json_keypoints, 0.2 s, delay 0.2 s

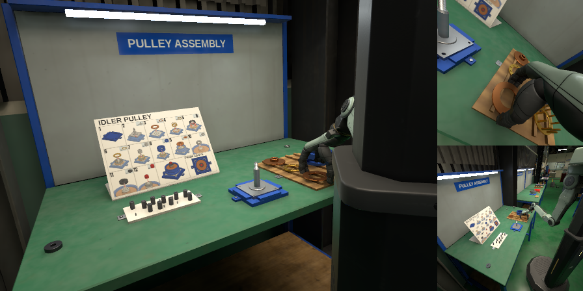R 554 136 18, 1 1 -100, 67 74 1, 89, tips 19 2 149, 31 110 150, 8 110 150, -13 49 78. Base. Camera -360 150 352, 91 34 -23, 33 -94 -7
{"arm": {"points": [552.8, 134.9, 138.0, 517.3, 95.8, 17.3, 590.5, 176.6, 18.8], "thumb": [19.3, 1.9, 148.7], "index": [31.0, 109.8, 150.0], "middle": [8.4, 110.4, 149.8], "ring": [-13.4, 48.7, 78.4]}, "base": [0.0, 0.0, 0.000]}

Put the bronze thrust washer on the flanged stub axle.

{"arm": {"points": [551.6, 135.2, 150.5, 521.0, 101.7, 30.0, 583.7, 170.8, 31.0], "thumb": [20.2, 15.2, 148.8], "index": [29.9, 102.9, 150.7], "middle": [8.3, 104.1, 149.5], "ring": [-13.4, 48.3, 72.8]}}
